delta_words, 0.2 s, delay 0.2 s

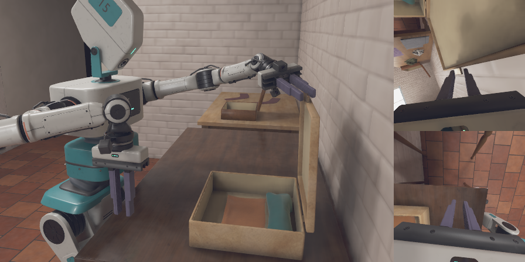R -182 440 815, 0 100 0, -96 0 29, 22. L 300 177 984, 31 22 -92, 94 -20 27, 27. Base. Camera 1416, 0 28 96, 100 0 0

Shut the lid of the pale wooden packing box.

R right 0 L left 39 down 4 away 8 cw 4 tipright 6 B500500500
